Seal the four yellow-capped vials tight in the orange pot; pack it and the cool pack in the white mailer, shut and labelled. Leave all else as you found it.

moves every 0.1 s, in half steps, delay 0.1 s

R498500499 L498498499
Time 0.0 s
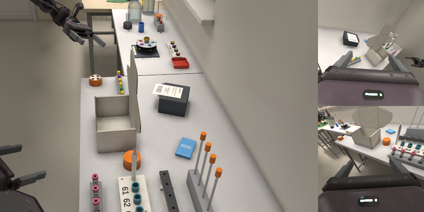C538 R426662392561539569573507432110e367568311 L446642530572520433444460427110e339572553

B504501500
B514505501
B526509501
B536512502
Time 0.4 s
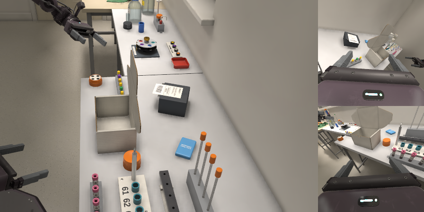C538 R430662394561539569573507432110e372568314 L450641532572520434444460427110e344572556

B541514502
B539514502
B531511501
B519506501
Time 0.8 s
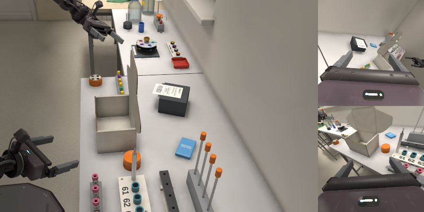C538 R448663405560540569573507432110e388568323 L468643543572520434445459427110e359572564

hold
hold
hold
hold
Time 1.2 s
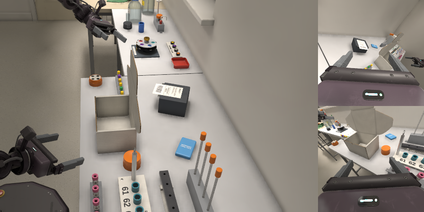C538 R446662404560539570573507433110e389568323 L466641542572520434445460427110e359572565

hold
hold
hold
hold
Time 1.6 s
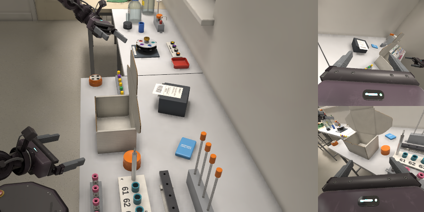C538 R449663405560539569573507432110e390568324 L468642543572520434445459427110e360572565

hold
hold
R532516509495510504464
R566532521488518509500
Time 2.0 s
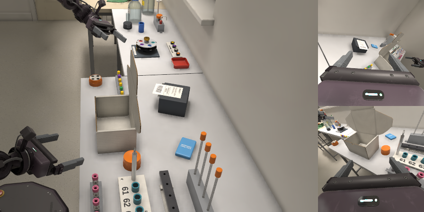C538 R450664405562541567571507430110e390570324 L467642543572520434445460427110e360572565

R584540530485524510500
R589544530484526512500
R591546531483526513500
R587544529483526513500
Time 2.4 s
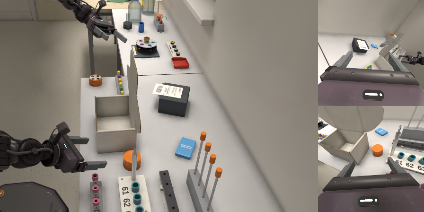C538 R470674412568554549557504418084e394582334 L468642543572520434445460427110e360572565

R574536524487524511500
R556528518491518508500
R530516508493510505500
hold
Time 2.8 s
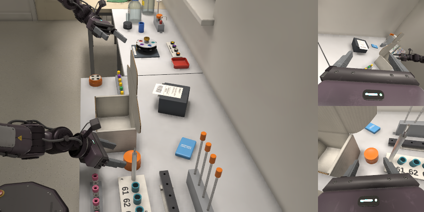C538 R483680417571561536545501411074e398590343 L468642543572520434445460427110e360572565

R497498498
hold
hold
hold
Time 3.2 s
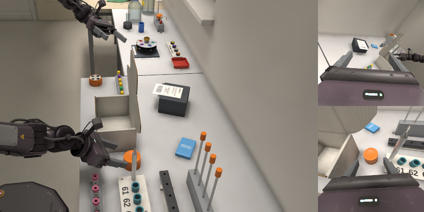C538 R483680417571562535545500410074e399591344 L467642543572520434445460427110e360572565

hold
hold
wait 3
R498498496
hold
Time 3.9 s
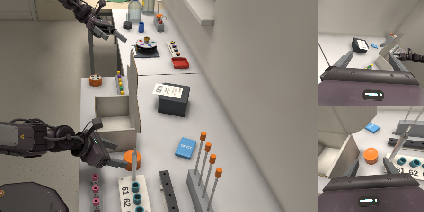C538 R483680417571562535545500411074e399591344 L468642543572520434445460427110e360572565

hold
hold
R515514506
R533528514
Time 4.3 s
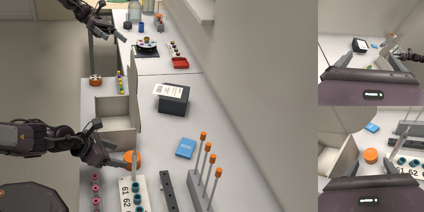C538 R484682417571562535545500410074e399592345 L467642543572520434445460427110e360572565

R537532519502500501500
R532528516
R529524514
R522522510
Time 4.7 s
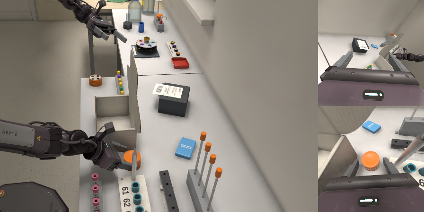C538 R492688421570562535545501410074e404596354 L468642543572520434445460427110e360572565

R511512504
R503502499
hold
R499498497500500500460
R499498497500500500460
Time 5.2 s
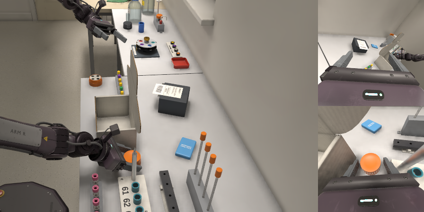C538 R494690422570562535545501410074e405597356 L467642543572520434445460427110e360572565

R498498499500500500460
hold
R497500498500500500460
R498500496500500500490
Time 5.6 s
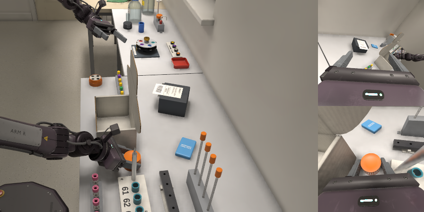C538 R494690422570562535545500410057e405597356 L468642543572520434445460427110e360572565

R499500497500500500490
R499500497500500500490
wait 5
R479478488
R459456479
R448448475
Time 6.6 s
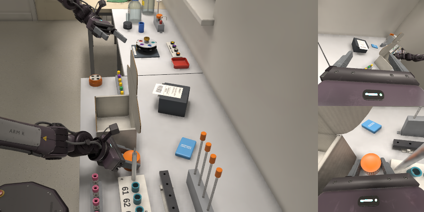C538 R491687421570562535545500410057e402594350 L468642543572520434445459427110e360572565

R438456476
R419472477501496498500
R401488480501494498500
R393496483501494498500
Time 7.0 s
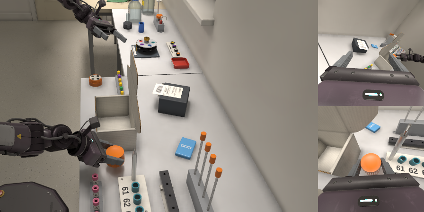C538 R475679415570562536546500411057e395587339 L467642543572520434445460427110e360572565

R390498491500494500500
R398500518500494500500
R412502549501494498500
R429504580500494500500
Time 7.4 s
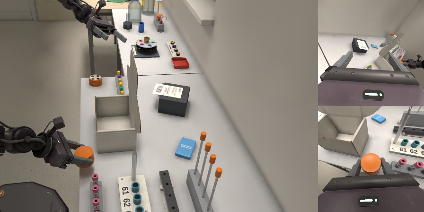C538 R455679415568562539550500413057e389585335 L467642543572520434445460427110e360572565

R446502596500494500500
R456502602500494500500
R457502600500494500500
R454502601502494501500
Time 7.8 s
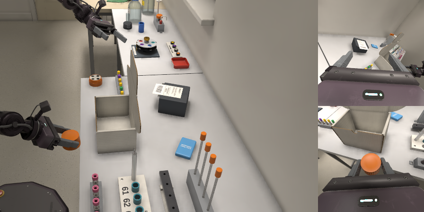C538 R442680435567562542554500416057e384594345 L468642543572520434445460427110e360572565

R457502600502494501500
R468502604500492500500
R486502605500492500500
R510502604500494500500
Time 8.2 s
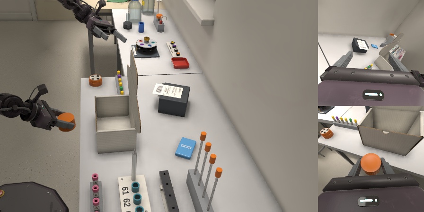C538 R433680462564562546558500419057e381604365 L467642543572520434445460427110e360572565

R529502602500494500500
R538500600502494501500e542516584
R541500597502494501500e548508585
R541500597500494500500
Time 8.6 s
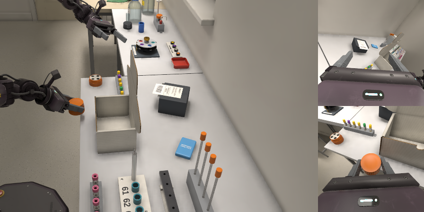C538 R439681482562561549561501421057e386608379 L468642543572520434445460427110e360572565

R538504591500494500500
R527522561500496500500
R514540529
R502538508500498500500
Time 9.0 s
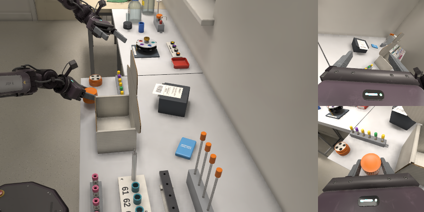C538 R448685502560561551564500423057e393607401 L468642543572520434445460427110e360572565

R497524498
R496510495
hold
hold
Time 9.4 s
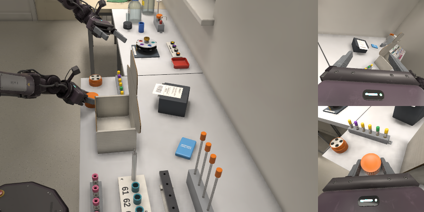C538 R448690502560562551565500424057e393607403 L468642543572520434445460427110e360572565

R498498499500500500521
hold
hold
hold
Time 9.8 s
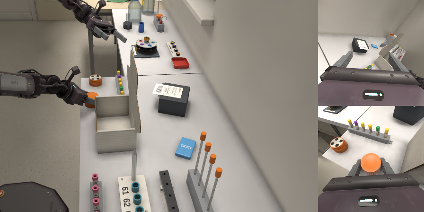C538 R448690502560562551565500424057e393607403 L468642543572520434445460427110e360572565

hold
hold
R499500497
hold
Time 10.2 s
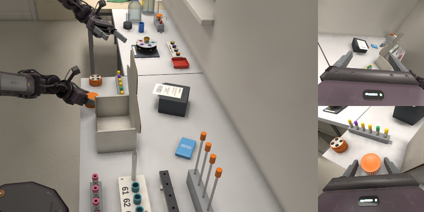C538 R448690502560562551565500424078e393607403 L468642543572520434445460427110e360572565

hold
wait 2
R482480483 L498516499508492502460
R467466470 L498538499517486507460
R457464459 L498548499523482508460
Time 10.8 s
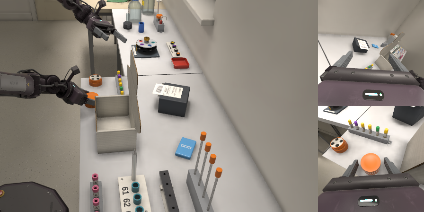C538 R446687500560562551565500424078e392608397 L468645543574524438448462423110e359572565

R457466455 L497552501526478510500
R452478443e498500435 L496558502526476510460
R451490433 L497558505526476510460
R458496437 L498556503526478510460
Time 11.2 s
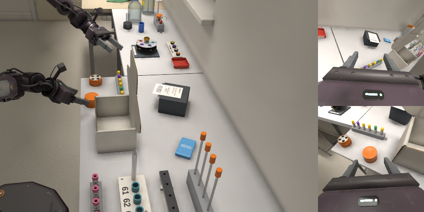C538 R437682491560562551565500424078e390608386 L467656544580538454462473412070e356574564

R464498450 L498554503526478510464
R479500472 L495556504526478510500
R494500490 L494554506525478509500
L495544504521480507500
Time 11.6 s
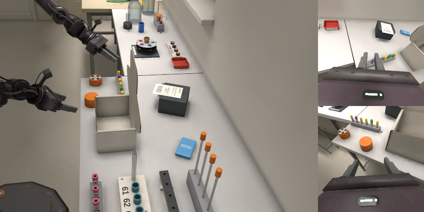C538 R430681481560562551565500424078e388607376 L467670545582553479481491402019e356580559

L496532502515486506500
L498516499509492505500
hold
hold
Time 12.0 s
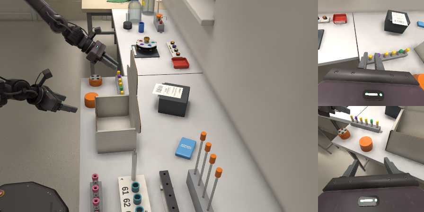C538 R430681481560562551565500424078e388607376 L467676546581558492491500400019e356583557

hold
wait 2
L497496498
hold
hold
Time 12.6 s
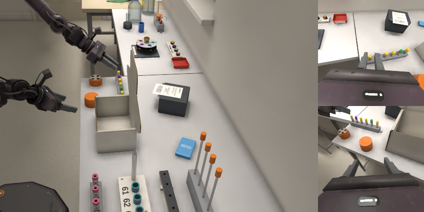C538 R430681481560562551565500424078e388607376 L466676546581558492491500400019e356583557

L499498497
hold
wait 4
L505510499501500498500
L513522498
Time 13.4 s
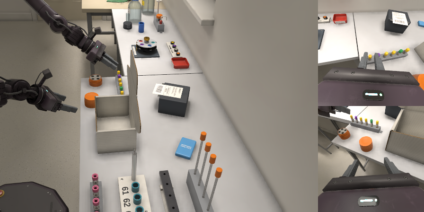C538 R430681481560562551565500424078e388607376 L467677546582557492491500400019e357584556

L515526497
L513524498
L508514498
hold
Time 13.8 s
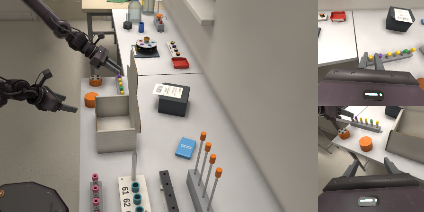C538 R430681481560562551565500424078e388607376 L470682546582557492490500400019e360587553

hold
L498496499500500500481
hold
hold
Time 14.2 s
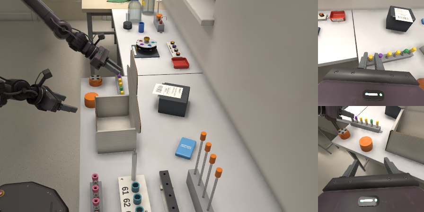C538 R430681481560562551565500424078e388607376 L470682546582557492490500400019e360588553

hold
hold
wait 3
L499490497
L499482497
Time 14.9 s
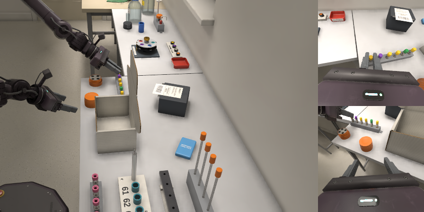C538 R430681481560562551565500424078e388607376 L470682546581558492490500400011e360587553

L499474497
L499462497
L499440497
L495420497500502496500
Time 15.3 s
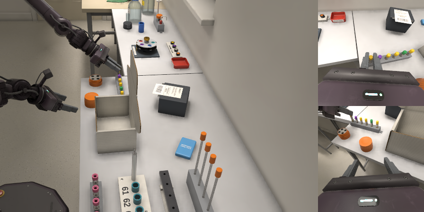C538 R430681481560562551565500424078e388607376 L470678546581558492490500400011e359586555

L475440491501514498500
L462478483500524500500
L457500478500532500500
L456504477500536500500
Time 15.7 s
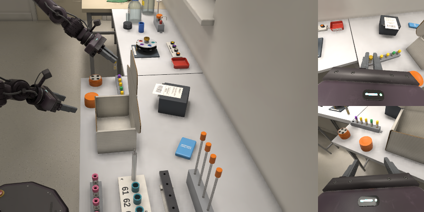C538 R430681481560562551565500424078e388607376 L464668543580557480475501403011e354575563

L451502477499536502500
L449500476500534500500
L451500477500532500500
L456500480500528500500
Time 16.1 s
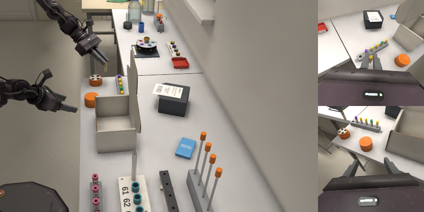C538 R430681481560562551565500424078e388607376 L455668539573557462453500412011e354571565

L463502484500518500500
L472502489
L482500492
L493498496500500500500
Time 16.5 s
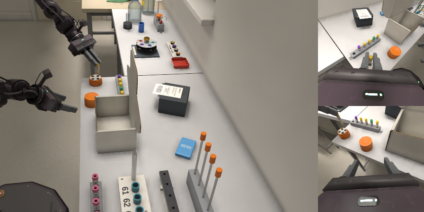C538 R430681481560562551565500424078e388607376 L448669536568557454444500417011e353568567

hold
hold
L499498497
hold
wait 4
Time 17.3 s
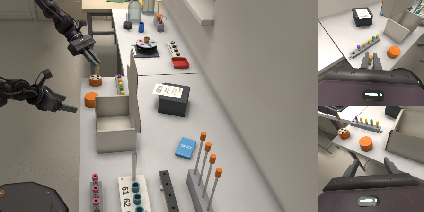C538 R430681481560562551565500424078e388607376 L448669536568557454444500417011e353567567

hold
L499514497502500501500
L499526497
L501526498
L501518498
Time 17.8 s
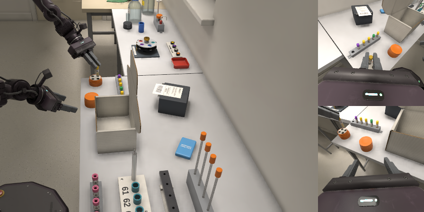C538 R430681481560562551565500424078e388607376 L448673536568557454444500417011e354570566

L499514497
L497514498
L497514498
L497512498
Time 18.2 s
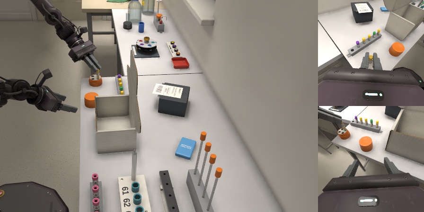C538 R430681481560562551565500424078e388607376 L448676536568557454444500417011e355573564

L497510498
L497510498501500503500
hold
hold
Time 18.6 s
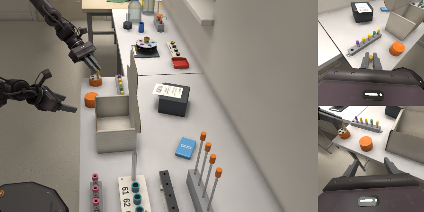C538 R430681481560562551565500424078e388607376 L448677536568557454444500417011e355574563

L496516500
L496526500
L496532500
L496536500
